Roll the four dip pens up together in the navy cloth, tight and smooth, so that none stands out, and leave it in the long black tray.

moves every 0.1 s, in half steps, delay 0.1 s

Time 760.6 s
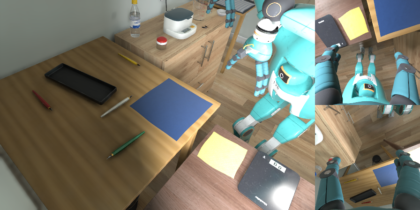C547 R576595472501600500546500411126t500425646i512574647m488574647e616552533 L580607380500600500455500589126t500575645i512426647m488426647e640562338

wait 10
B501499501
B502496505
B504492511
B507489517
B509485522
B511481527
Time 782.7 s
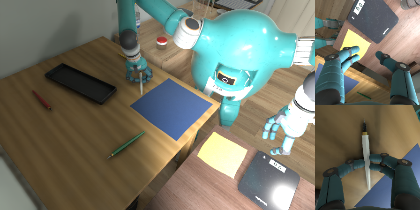C547 R492656428519597515598479507008t500486629i512511631m488511631e476576491 L595629330500600501487501401037t500528646i512474647m488474647e667562348

R499488498
R498478494
R499468485500496500500
R499454460497488499500
R503446435497478497500
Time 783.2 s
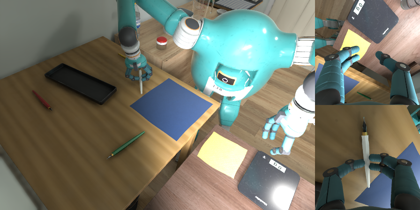C547 R492652427519597515598480508008t500486629i512511631m488510631e476576491 L595628330500600501487501401037t500528646i512474647m488474647e667561348

R525454418494464496500e447518414
R549468409494454494500
R574484407492446494500
R592500411491442492500
R596516423491446492500
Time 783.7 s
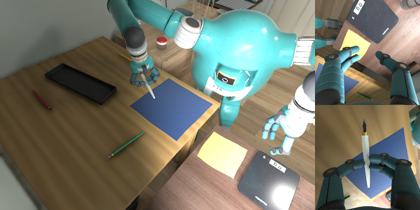C547 R501642406517597516588477542008t500486629i512511631m488510631e464579467 L595628330500600501487501401037t500528646i512474647m488474647e667561348

R590530435493454492500
R567540456496468495500
R542542475497482497500
R520530489
R506516498
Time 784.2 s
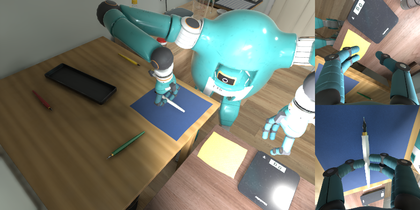C547 R522650391516597518565476572008t500486629i512511631m488510631e461585435 L595629329500600501487501401037t500528646i512474647m488474647e667561348

hold
hold
R498502501
hold
hold
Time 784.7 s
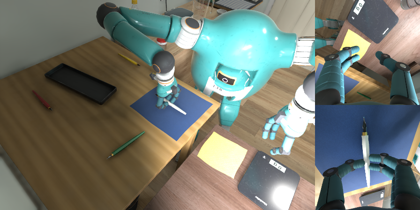C547 R522652391517597517565476572008t500486629i512511631m488510631e461585435 L595628330500600501487501401037t500528646i512474647m488474647e667561348

R503502501
R503504503
R504508505
R506512506
R506510504
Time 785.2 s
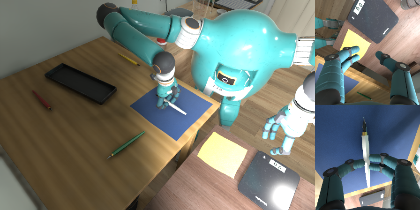C547 R523653392517597517565476572008t500486629i512511631m488510631e460586435 L595628330500600501487501401037t500528646i512474647m488474647e667562348

R503508501t500502499m500498498
Rt500501500i500499500m500499500
Rt500499500i500501500m500501500
Rt500498500i500503500m500502500
Rt500496500i500504500m500504500
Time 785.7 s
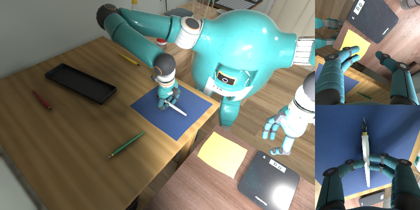C547 R523654392517597517565476572009t500485629i512511631m488511631e460586435 L595628330500600501487501401037t500528646i512474647m488474647e667562348

Rt500496500i500506500m500507500
Rt500498500
hold
Ri500501500m500501500
hold
